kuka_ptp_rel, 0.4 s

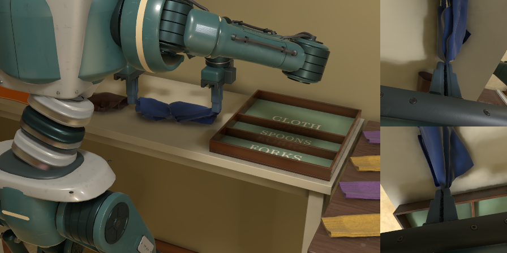R joints 61 50 -77 111 69 -88 -28, 406 -209 63, 0 -1 -100, 100 -5 0, 3. L joints 71 22 -93 100 72 -83 -13, 398 36 44, -1 0 -100, -100 5 1, 3. Torso joints 376. Base. Camera -886 -650 719, 82 33 -46, 38 -93 1

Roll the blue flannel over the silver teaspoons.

R: PTP_REL {A1 -0.31, A2 -0.29, A3 -0.10, A4 -0.05, A5 -0.39, A6 0.18, A7 0.91}
R: GRIP(3.7)
L: PTP_REL {A1 -0.91, A2 -0.44, A3 -0.55, A4 -1.27, A5 -0.80, A6 1.00, A7 -1.18}
L: GRIP(3.7)
